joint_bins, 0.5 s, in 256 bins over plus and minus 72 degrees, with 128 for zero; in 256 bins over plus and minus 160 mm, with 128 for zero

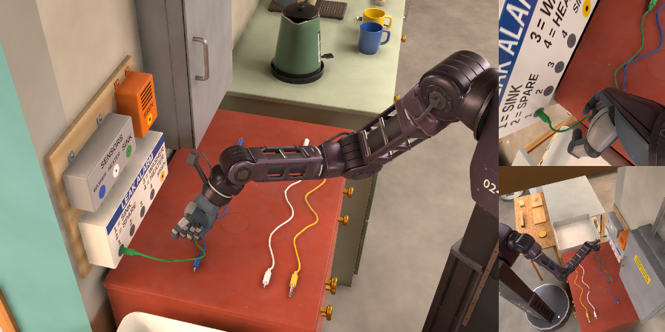R joints -6 31 29 94 36 -62 132, 448 -482 113, 94 14 -31, -21 -47 -86, 17, tips 14 19 91, 14 60 92, 5 37 62, -8 34 55, -18 33 50. Torso joints 888. Base. Camera 840 211 991, -49 -57 -66, -76 65 0

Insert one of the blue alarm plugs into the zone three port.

114 130 126 135 120 146 108 52 128 128 128 128 128 128 128 128 128 128 128 128 128 128 128 128 128 128 128
